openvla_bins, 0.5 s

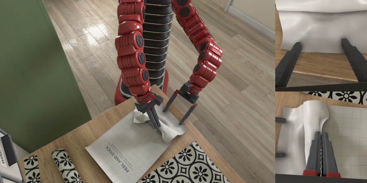R 78 134 785, 36 80 48, -77 55 -33, 2. L 159 110 874, -51 82 26, -71 -58 40, 80. Camera 1595, 0 -57 -82

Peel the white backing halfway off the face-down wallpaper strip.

120 143 131 127 134 139 6 128 128 128 128 128 128 255
